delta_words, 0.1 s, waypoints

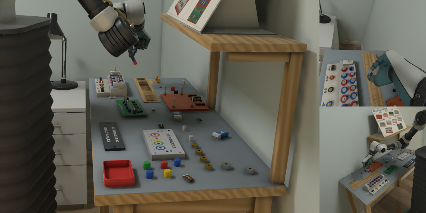R -100 322 1697, -21 97 8, 40 1 92, 2, tips 15 35 124, 16 59 125, 7 45 63, -10 42 56, -22 42 51. Base. Camera 474, 1 31 95, 100 -4 0

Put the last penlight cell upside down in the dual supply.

R left 26 down 11 away 27 tipaway 7 cw 12 tipleft 12 close 2t501510497i502490497m500500500r500500500l500500500 B500500501
